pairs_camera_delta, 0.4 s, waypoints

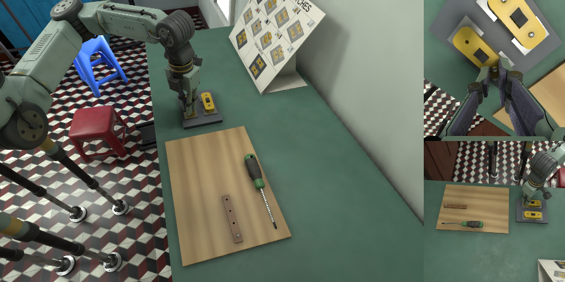R -77 -112 696, 3 58 81, 85 41 -33, 12. Camera 552, -2 -59 -81

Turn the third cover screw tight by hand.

position x=+6 y=+0 z=+0 rotation rx=-1.7 ry=-30.9 rz=-42.8 grip=-12
